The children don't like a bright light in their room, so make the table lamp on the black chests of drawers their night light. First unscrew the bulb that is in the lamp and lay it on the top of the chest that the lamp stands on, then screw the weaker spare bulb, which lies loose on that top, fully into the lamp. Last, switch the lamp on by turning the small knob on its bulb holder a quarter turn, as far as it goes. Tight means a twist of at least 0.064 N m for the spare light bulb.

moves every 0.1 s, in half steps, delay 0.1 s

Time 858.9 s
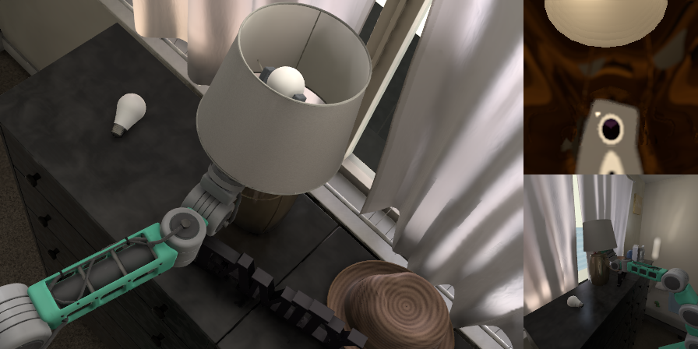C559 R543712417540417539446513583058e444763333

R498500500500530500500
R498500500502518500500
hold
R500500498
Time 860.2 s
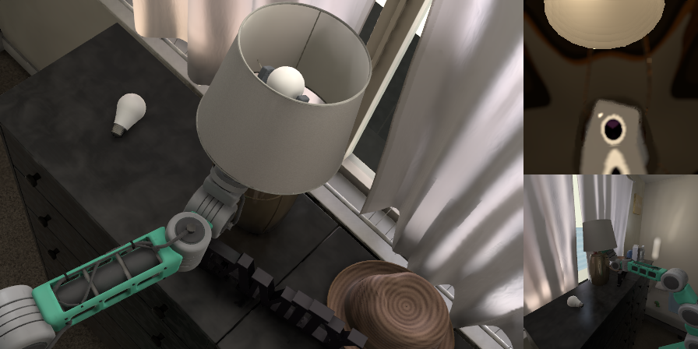C559 R544712417532417546429511570066e449765332

R496500498498452498500
hold
R498500500500498498500
R500500500500518500500
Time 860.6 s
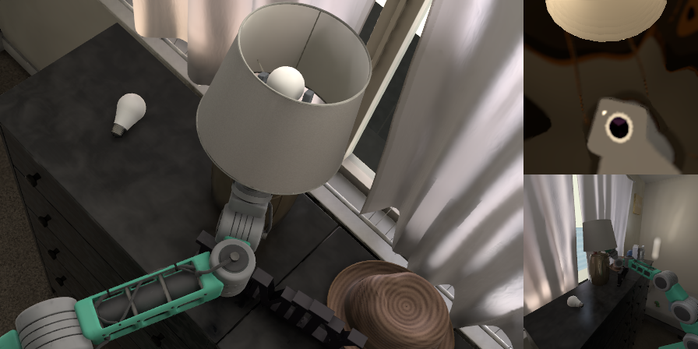C559 R543712417515417554411512543063e462774332

R502498498500536500500
R502498498500550500500
R502500498500556500500
R502500498500558500500
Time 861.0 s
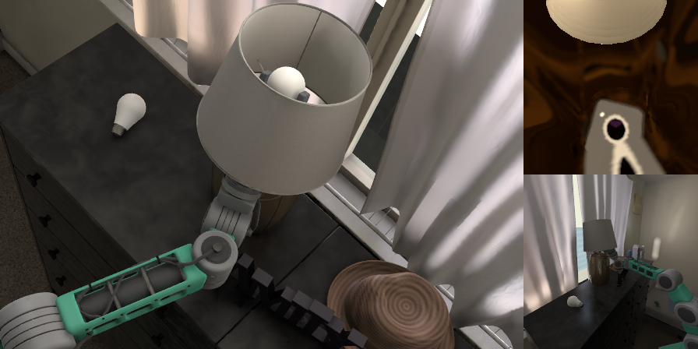C559 R543712417528417548426513566058e450766331

R502500500502554500500
R500500500502544502508
R500500500502530502500
R500500498502512502500
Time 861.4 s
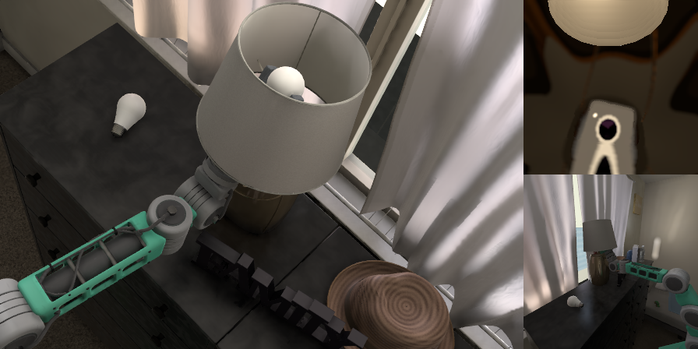C559 R543712417543417535454513588058e441763335

R500500500502490500500
R502500502500468500500
R502500500500448500500
R500500498500436500500
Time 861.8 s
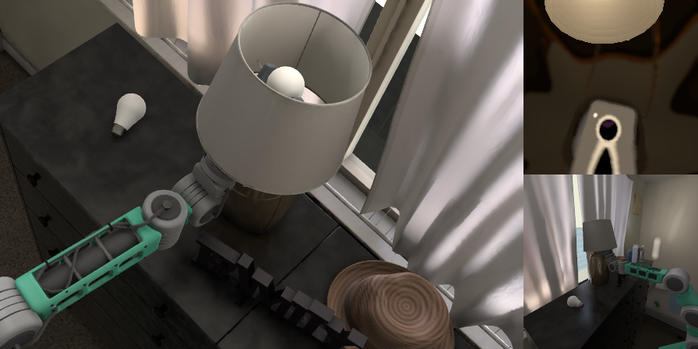C559 R543712417539417539444512582066e445764333

R498498498500430500500
R498500500498436498490
R498500498498450498500
R498500498500472498500
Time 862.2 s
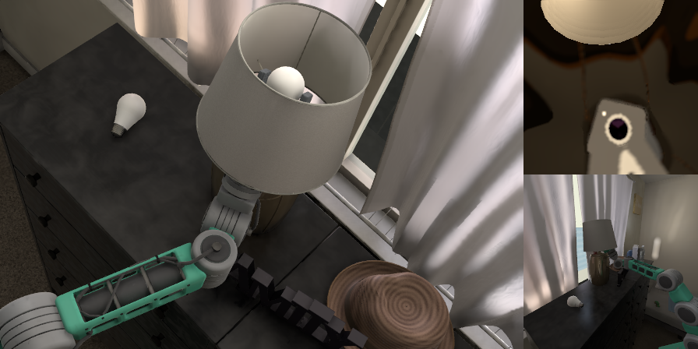C559 R544712417519417553414512549066e460773332

R498498498500496498500
R502500498500518498500
R502500498500536500500
R502500498500548500500
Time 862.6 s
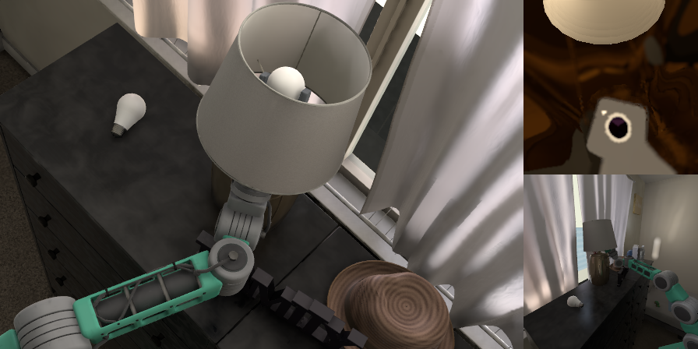C559 R543712417519417552415513550058e457770331

R502500498500556500500
R502500498500556500500
R500502498500554502500
R500502500502546502508
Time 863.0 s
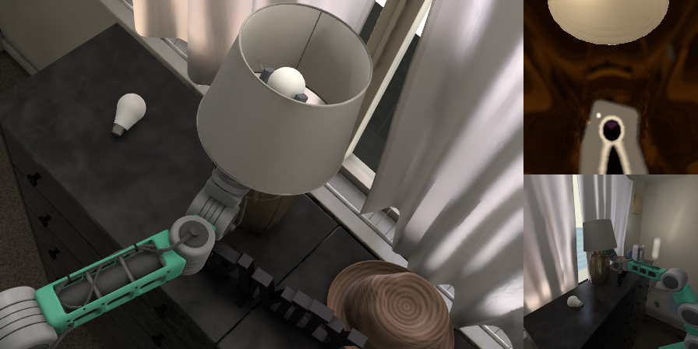C559 R543712417535417543437513576058e447764332

R500502500502532500500
R500500500
R500500498502492500500
R500500500502470502500
